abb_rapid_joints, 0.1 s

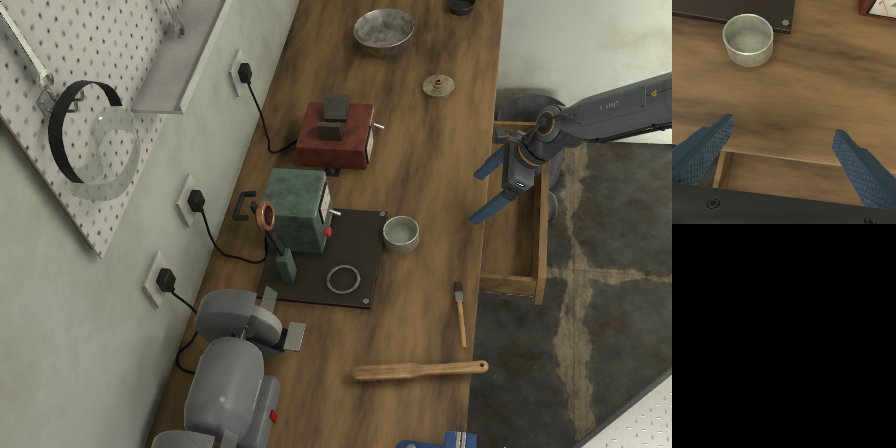R joints -14 21 112 -134 -23 -70, 671 238 240, 40 39 -83, 71 -71 0, 115. Torso joints 590. Camera -90 925 1510, 56 -25 -79, -56 -82 -14
MoveAbsJ [-14.4,21.3,112.1,-133.8,-23.1,-70.0], vmax, fine, tool0;
g_MoveTo 115.0;
Set_torso [590.2];

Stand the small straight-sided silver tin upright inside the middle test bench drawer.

MoveAbsJ [-19.4,23.7,107.1,-142.1,-23.0,-57.5], vmax, fine, tool0;
